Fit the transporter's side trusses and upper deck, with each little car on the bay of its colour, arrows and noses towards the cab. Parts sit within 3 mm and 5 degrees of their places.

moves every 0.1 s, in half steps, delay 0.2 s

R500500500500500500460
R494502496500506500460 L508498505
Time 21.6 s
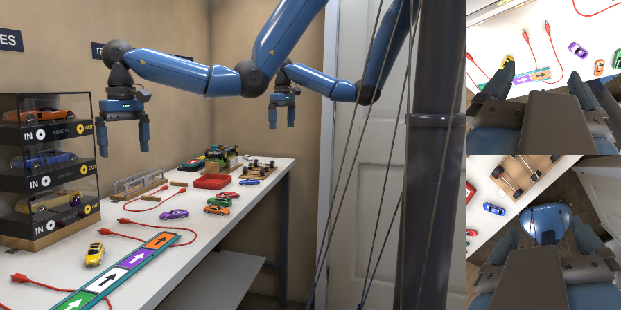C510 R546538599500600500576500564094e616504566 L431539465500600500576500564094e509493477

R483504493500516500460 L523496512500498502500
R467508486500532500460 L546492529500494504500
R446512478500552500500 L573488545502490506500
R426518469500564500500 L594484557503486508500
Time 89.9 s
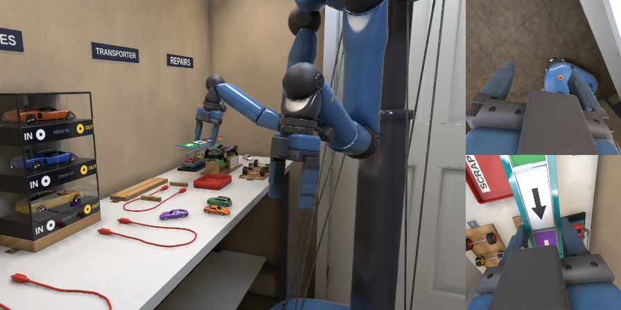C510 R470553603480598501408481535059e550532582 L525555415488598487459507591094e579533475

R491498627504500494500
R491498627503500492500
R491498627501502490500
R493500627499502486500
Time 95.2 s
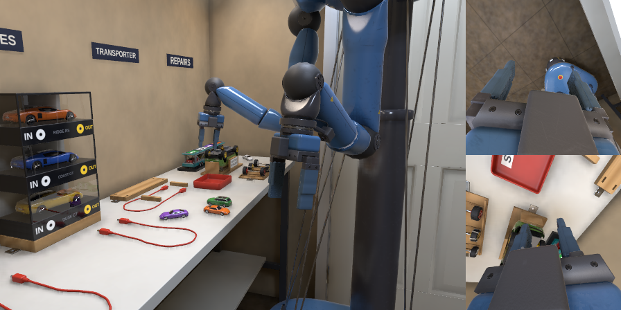C510 R473557590486599502405487471047e554533580 L524555415488598487459507591094e579533475

R517524366499462490500
R517528366499462488500
R517532368501462488500
R517534368503464488500
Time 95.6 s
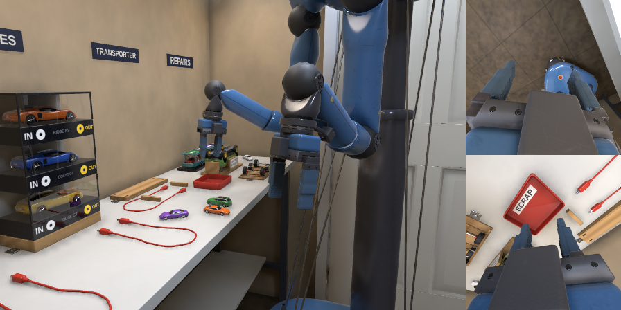C510 R477561561490600499416491446047e555533577 L525554415488598487459507591094e579533475

R517532366501464492500
R515528367500464496500
R515524367500466498500
R515520369500470498500
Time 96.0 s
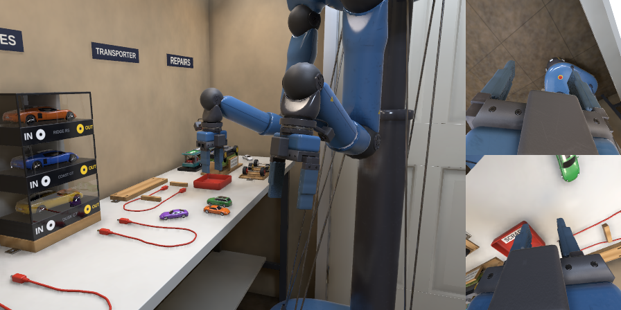C510 R481568532499600500434499425047e548532571 L524555415488598487459507591094e579533475

R513516379498476500500
R510512391498482500500
R508508419498486500500
R504504450498492500500
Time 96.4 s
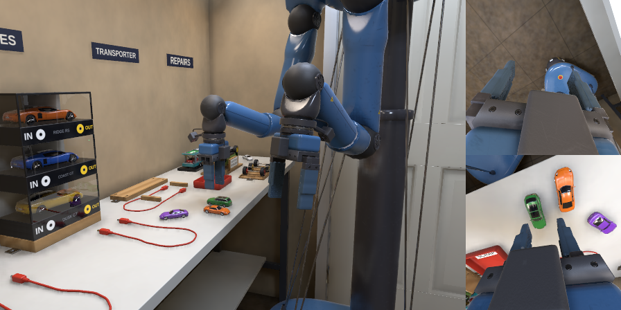C510 R484572505500600501452501412047e541529559 L524555415488598487459507591094e579533475

R502502478
hold
hold
R500500500
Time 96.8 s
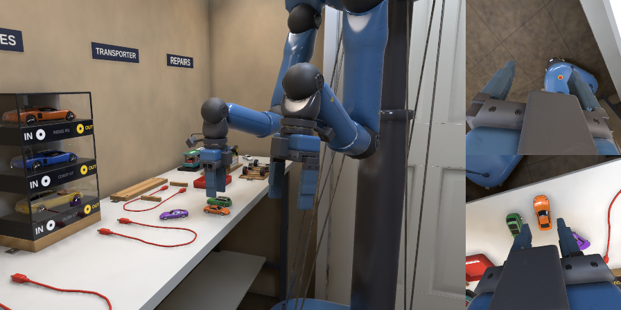C510 R486573492500600501458500409047e538526552 L524555415488598487459507591094e579533475

R500502500
R502512500
R502524500500502500500
R502534500500504500500
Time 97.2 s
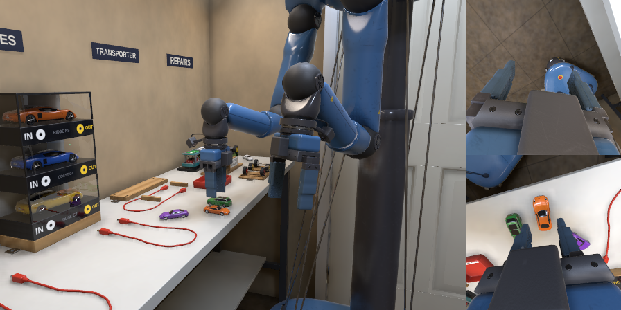C510 R486574492500600500458500409047e538526552 L524555415488598487459507591094e579533475

R502540500
R502536500
R500528500
R500518500
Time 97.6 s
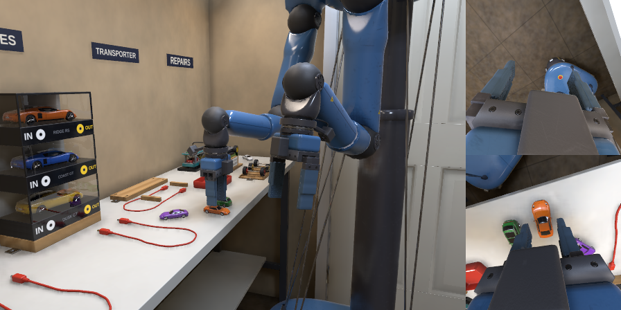C510 R486581492500600500457500410047e539526552 L524555415488598487459507591094e579533475

R500510500
hold
hold
R500500500500500500478
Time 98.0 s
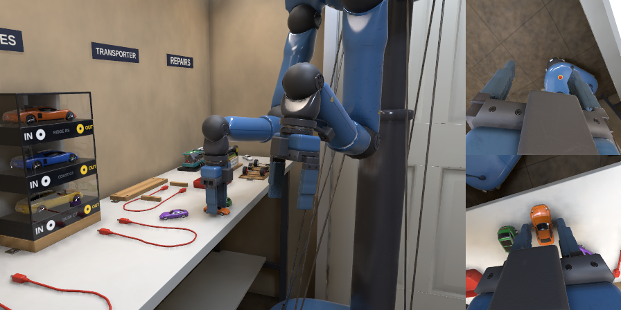C510 R486585492500600500457500410047e539526552 L524555415488598487459507591094e579533475

hold
hold
hold
hold
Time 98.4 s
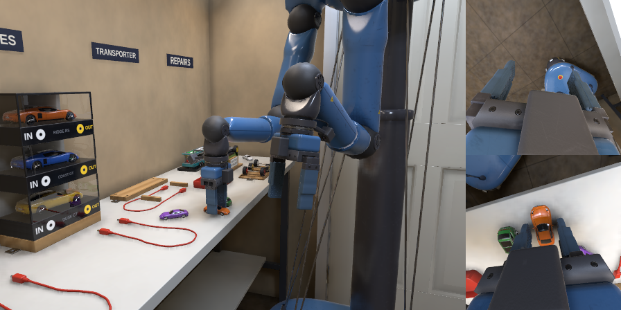C510 R486586492500600500457500410038e539526552 L524555415488598487459507591094e579533475

hold
hold
R500500500500500500492
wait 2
R500482500
R500462502500502500500
R501434514500510500500
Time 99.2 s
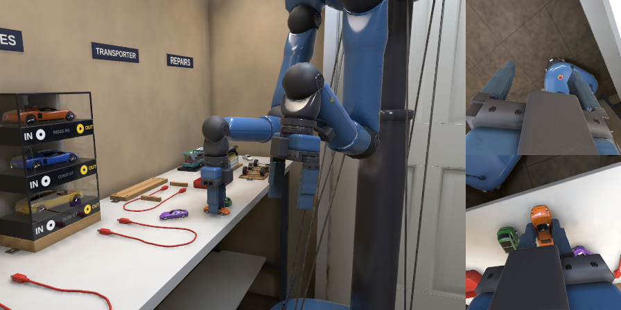C510 R486586492500600500457500410031e539526552 L525555415488598487459507591094e579533475

R500412530498524500500
R496400556494544504500
R494400585489562509500
R493420605483572511500
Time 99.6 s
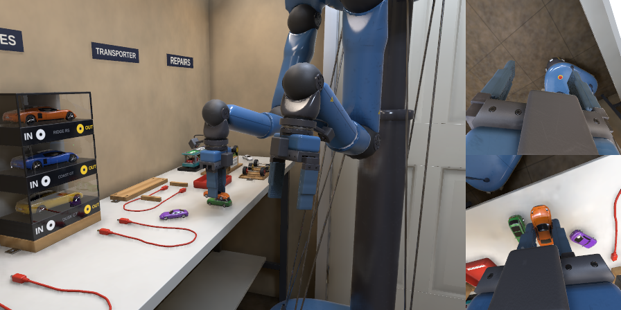C510 R486572495499600499449499414031e540527554 L524555415488598487459507591094e579533475

R492446617481578513500
R491472625487580509500
R493490627490578501500
R493498627492578499500
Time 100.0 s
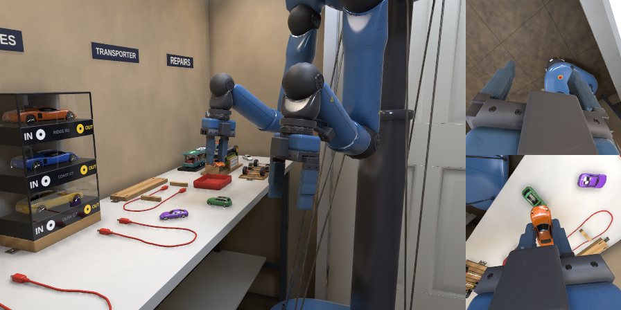C510 R484554517488599490414484452031e548531567 L524555415488598487459507591094e579533475

R493502627494578498500
R493502629496580498500
R495500629496580498500
R495500629494578498500
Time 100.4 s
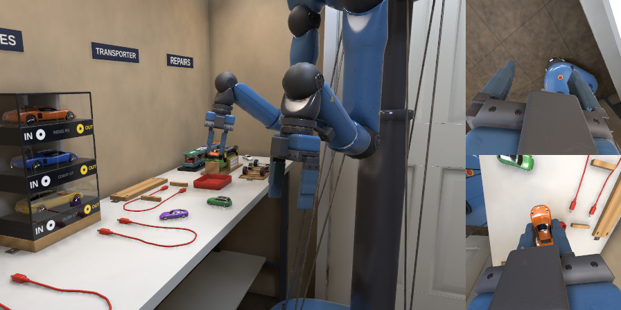C510 R482553548482598492403483516031e560533578 L524555415488598487459507591094e579533475

R495502629494578498500
R495502629496580498500
R495500629496580498500
R495500629494580500500
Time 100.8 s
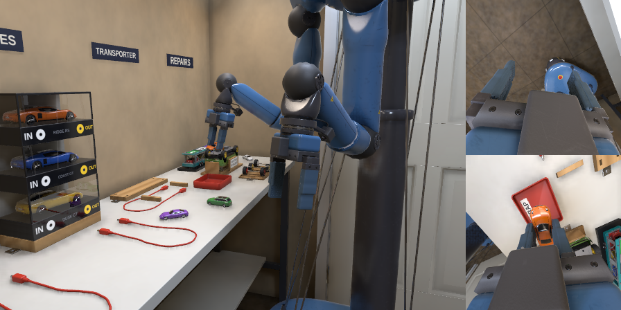C510 R481553576480598498428487569031e563533579 L525554415488598487459507591094e579533475

R495500629494580500500
R495500629496578500500
R495500631496578500500
R497502629494580500500
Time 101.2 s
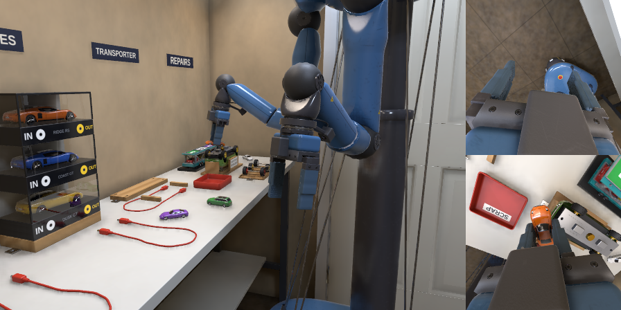C510 R480553600481598504473491596031e559533579 L524555415488598487459507591094e579533475

R497502629492580501500
R497500629492578501500
R497500629492580501500
R497500627490580497500
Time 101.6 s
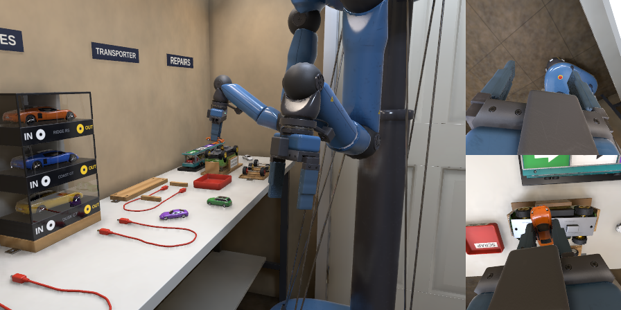C510 R479553627485599508531497595031e549532586 L524555415488598487459507591094e579533475

R497500627488580495500
R499502626485580491500
R501508624485578489500
R499514624489578493500
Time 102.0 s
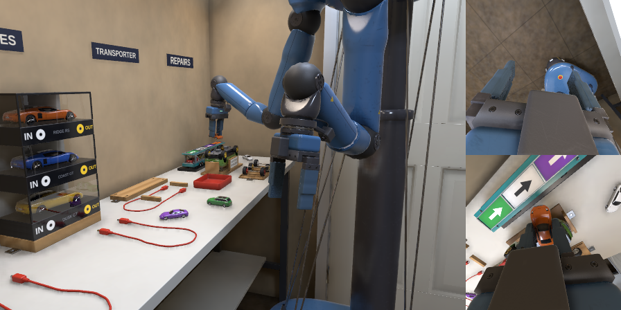C510 R478553655492599507579502561031e537527601 L525555415488598487459507591094e579533475

R497518625496580496500
R498520614498578498500
R497518598500570500500
R497512572502554500500
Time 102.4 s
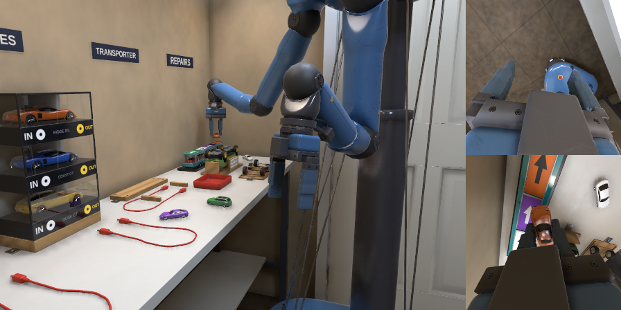C510 R478557682500600500600500506031e527515621 L524555415488598487459507591094e579533475

R499506544502534500500
R499504520502516502500
R500500506
R502500500500502500500
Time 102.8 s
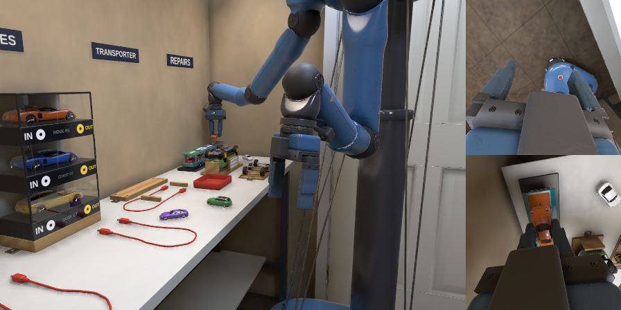C510 R477560698500600499594500466031e524505633 L524554415488598487459507591094e579533475

hold
hold
R500512502
R500524502
